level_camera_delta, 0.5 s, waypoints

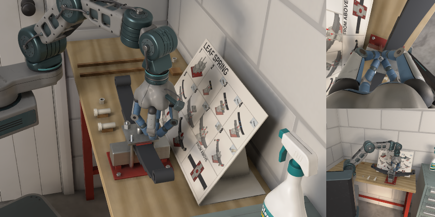R 11 783 1055, 0 100 0, -99 0 15, 14, tips 0 -17 157, 17 0 157, 0 16 158, -16 0 158. Base. Camera 913, 3 56 83, 100 -5 0

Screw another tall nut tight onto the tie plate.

R500493500500401499507t500497500i503500500m500504500r496500500 B500500500
